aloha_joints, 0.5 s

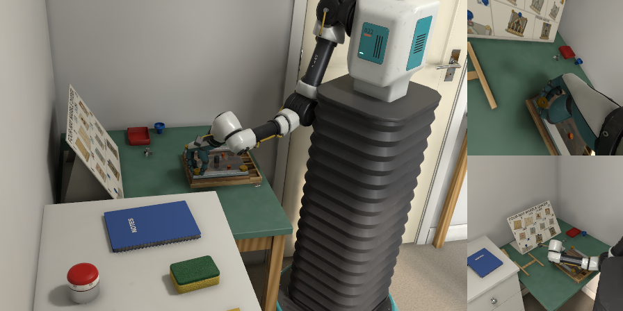R joints 12 2 79 -34 -89 88, 430 -351 62, 1 1 -100, 4 -100 -1, 18, tips 14 29 124, 24 63 125, 6 62 124, -10 42 56, -22 41 51. Torso joints 452. Base. Camera 1473 763 978, -64 -59 -49, -70 71 6
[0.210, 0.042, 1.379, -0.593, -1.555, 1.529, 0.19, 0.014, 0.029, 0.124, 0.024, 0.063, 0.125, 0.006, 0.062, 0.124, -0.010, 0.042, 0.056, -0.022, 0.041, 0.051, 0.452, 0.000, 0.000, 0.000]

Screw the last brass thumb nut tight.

[0.601, 0.086, 0.832, -0.287, -1.977, 2.518, 0.03, 0.018, 0.048, 0.118, 0.022, 0.055, 0.123, 0.006, 0.057, 0.122, -0.011, 0.043, 0.055, -0.022, 0.041, 0.051, 0.452, 0.000, 0.000, 0.000]
